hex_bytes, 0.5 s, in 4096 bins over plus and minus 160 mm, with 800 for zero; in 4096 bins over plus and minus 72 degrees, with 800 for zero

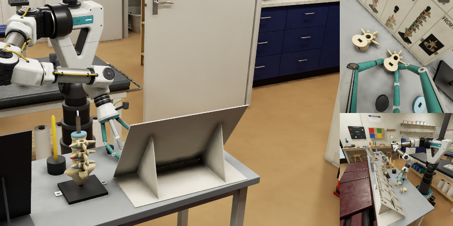R -136 830 1489, 40 81 -42, -73 -1 -69, 29, tips 0 -48 200, 7 4 200, -5 4 200. Base. Camera 849, 1 40 92, 100 -4 0

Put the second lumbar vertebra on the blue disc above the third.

A089125A97F47F1809EB0800800800800800800800800800800800800
